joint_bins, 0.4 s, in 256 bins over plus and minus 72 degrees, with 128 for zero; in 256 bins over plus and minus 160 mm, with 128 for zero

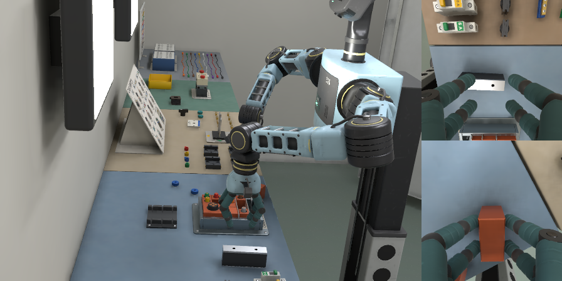R joints 64 74 -105 131 -124 66 10, 293 -256 924, 0 0 -100, -56 -83 0, 25, tips 19 -20 131, 19 21 131, -19 21 131, -19 -20 131. L joints 108 76 -121 125 -95 76 48, 380 295 1050, 0 1 -100, 100 -1 0, 38, tips 19 27 131, 19 -27 132, -19 -27 131, -19 26 131. Torso joints 845. Base. Camera 567 1490 1722, -8 -93 -36, -100 6 6

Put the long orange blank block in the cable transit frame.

130 130 129 131 130 130 127 17 128 140 122 128 111 117 128 111 117 128 145 118 128 128 128 128 128 128 128 86 128 128 128 128 128 128 128 128 128 128 128 128 128 128 128 128
